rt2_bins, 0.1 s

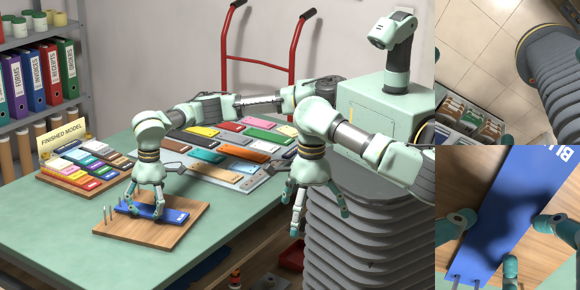R 593 -325 881, 8 5 -100, 82 57 9, 62, tips 0 -44 146, 30 21 146, -30 21 146. L 427 149 1050, 0 0 -100, 0 -100 0, 142, tips 0 82 147, 71 -41 147, -71 -41 147. Base. Camera 1285 1147 1840, -48 -77 -43, -85 53 -1

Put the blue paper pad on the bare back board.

0 128 129 128 128 128 128 147 128 126 128 131 129 128 126 129 128 128 128 128 128 128 128 0 128 128 128 128 128 128 128 128 128 128 128 128
